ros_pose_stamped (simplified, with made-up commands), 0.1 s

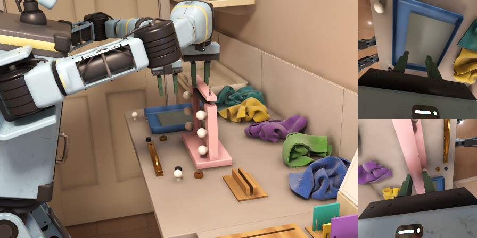R 519 15 226, -4 3 -100, -100 5 5, 27. L 467 306 123, 1 0 -100, 100 -2 1, 45. Base. Camera 186 -1296 586, 18 92 -33, 97 -21 -6
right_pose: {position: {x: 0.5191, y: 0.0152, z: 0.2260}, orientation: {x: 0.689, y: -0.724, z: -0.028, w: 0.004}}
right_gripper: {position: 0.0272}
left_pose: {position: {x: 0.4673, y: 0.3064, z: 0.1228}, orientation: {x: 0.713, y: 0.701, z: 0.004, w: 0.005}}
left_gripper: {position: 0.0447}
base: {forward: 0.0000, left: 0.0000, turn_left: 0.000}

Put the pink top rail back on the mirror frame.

right_pose: {position: {x: 0.5191, y: 0.0153, z: 0.2240}, orientation: {x: 0.689, y: -0.725, z: -0.023, w: 0.004}}
right_gripper: {position: 0.0000}
left_pose: {position: {x: 0.4676, y: 0.3065, z: 0.1228}, orientation: {x: 0.713, y: 0.701, z: 0.004, w: 0.005}}
base: {forward: -0.0001, left: 0.0000, turn_left: 0.000}
